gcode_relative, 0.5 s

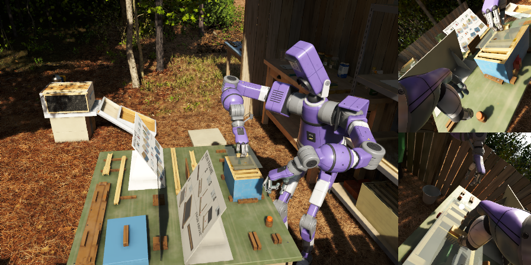R 462 -169 187, -1 0 -100, 62 79 -1, 11, tips 15 34 124, 24 60 125, 7 60 125, -10 42 56. L 604 117 177, 0 0 -100, -45 89 0, 33, tips 15 -23 125, 23 -70 125, 6 -70 126, -10 -40 66. Base. Camera 1627 635 988, -65 -62 -44, -69 72 1

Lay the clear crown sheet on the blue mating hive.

T1 G91 G1 X16.9 Y21.3 Z-15.0 A0.0 B0.0 C0.0 S0.0
T2 G91 G1 X0.0 Y0.0 Z0.0 A0.0 B0.0 C0.0 S33.1
